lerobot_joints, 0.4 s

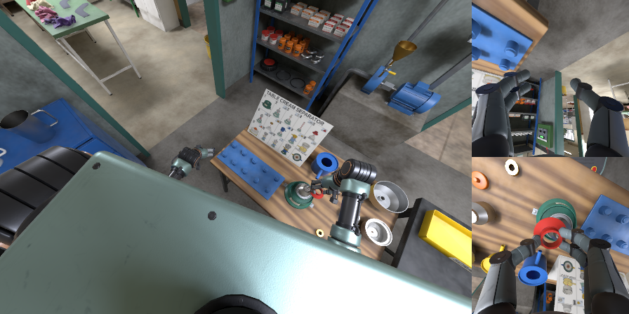R joints 1 6 103 8 -105 -93, 420 -258 208, -1 3 -100, -8 100 3, 25, tips 0 -21 145, 12 21 146, -12 20 146. L joints -18 14 98 -1 -45 -66, 449 346 136, 58 16 -80, -26 97 0, 63, tips 0 41 146, 12 -39 147, -12 -39 147. Torso joints 922. Base. Camera 111 24 904, 42 17 -89, 37 -93 0
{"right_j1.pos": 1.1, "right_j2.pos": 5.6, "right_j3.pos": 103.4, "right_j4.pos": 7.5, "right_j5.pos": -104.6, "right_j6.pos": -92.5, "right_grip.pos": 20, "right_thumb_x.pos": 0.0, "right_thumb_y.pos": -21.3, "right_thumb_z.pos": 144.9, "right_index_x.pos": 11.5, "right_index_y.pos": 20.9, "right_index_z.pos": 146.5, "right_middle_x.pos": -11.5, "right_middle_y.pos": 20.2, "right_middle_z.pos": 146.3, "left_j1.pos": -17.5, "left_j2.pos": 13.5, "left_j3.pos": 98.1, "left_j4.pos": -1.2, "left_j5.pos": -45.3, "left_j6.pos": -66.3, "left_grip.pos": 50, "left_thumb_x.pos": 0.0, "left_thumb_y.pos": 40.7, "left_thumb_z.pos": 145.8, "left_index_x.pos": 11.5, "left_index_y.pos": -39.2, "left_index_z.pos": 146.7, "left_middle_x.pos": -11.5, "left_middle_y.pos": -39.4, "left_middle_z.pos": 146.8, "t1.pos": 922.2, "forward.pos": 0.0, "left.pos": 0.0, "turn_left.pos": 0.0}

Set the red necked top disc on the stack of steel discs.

{"right_j1.pos": 4.5, "right_j2.pos": -0.3, "right_j3.pos": 96.4, "right_j4.pos": 1.3, "right_j5.pos": -100.9, "right_j6.pos": -94.0, "right_grip.pos": 8, "right_thumb_x.pos": 0.0, "right_thumb_y.pos": -8.4, "right_thumb_z.pos": 140.6, "right_index_x.pos": 11.5, "right_index_y.pos": 9.5, "right_index_z.pos": 143.2, "right_middle_x.pos": -11.5, "right_middle_y.pos": 10.2, "right_middle_z.pos": 143.1, "left_j1.pos": -17.7, "left_j2.pos": 13.6, "left_j3.pos": 98.3, "left_j4.pos": -1.1, "left_j5.pos": -45.3, "left_j6.pos": -66.2, "left_grip.pos": 50, "left_thumb_x.pos": 0.0, "left_thumb_y.pos": 40.9, "left_thumb_z.pos": 145.8, "left_index_x.pos": 11.5, "left_index_y.pos": -39.6, "left_index_z.pos": 146.7, "left_middle_x.pos": -11.5, "left_middle_y.pos": -39.7, "left_middle_z.pos": 146.9, "t1.pos": 922.2, "forward.pos": 0.0, "left.pos": 0.1, "turn_left.pos": 0.0}
